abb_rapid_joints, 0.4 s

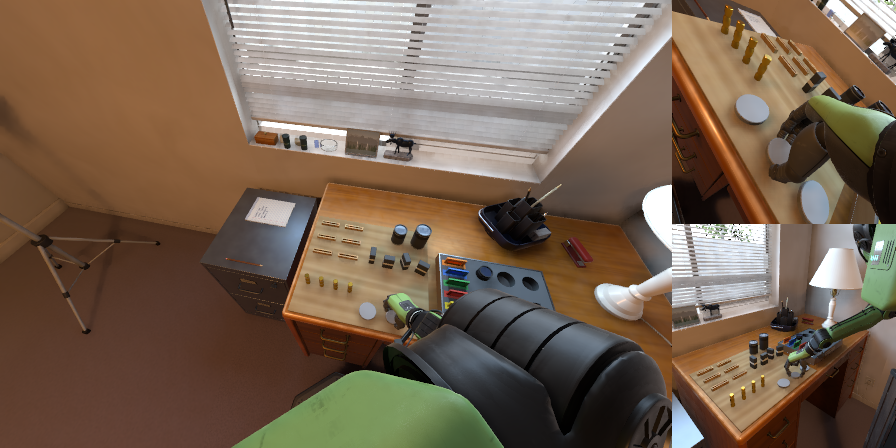R joints -42 29 108 -32 37, 244 -309 25, 0 0 -100, 98 -19 0, 39, tips 15 18 125, 24 72 125, 7 71 126, -10 40 66. Torso joints 824. Base. Head -28 52. Camera 116 -35 812, 54 -29 -79, -47 -88 0
MoveAbsJ [-41.6,29.0,108.3,-31.8,37.1], vmax, fine, tool0;
g_MoveTo 38.6;
Set_thumb [15.0,17.8,124.5];
Set_index [23.7,71.6,125.4];
Set_middle [6.6,71.1,125.6];
Set_ring [-9.7,40.2,65.7];
Set_torso [823.9];
Set_base [0.0,0.0,0.0];
Set_head [-27.9,51.9];

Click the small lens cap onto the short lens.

MoveAbsJ [-41.7,29.2,108.9,-32.0,37.4], vmax, fine, tool0;
g_MoveTo 21.8;
Set_thumb [16.5,39.4,120.0];
Set_index [22.9,62.2,123.5];
Set_middle [6.1,61.7,122.4];
Set_ring [-9.7,40.2,60.2];
Set_head [-27.8,52.0];
